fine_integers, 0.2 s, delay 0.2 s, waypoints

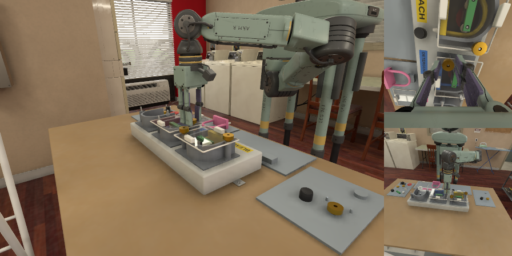R 702 10 120, 0 0 -100, 100 6 0, 33. Base. Camera 1073 500 309, -56 -75 -34, -79 61 -3
70157,971,11999,21498,22860,-25,3325,0,0,0

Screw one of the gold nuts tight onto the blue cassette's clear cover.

70130,975,12079,18594,25283,13,1730,-34,26,2
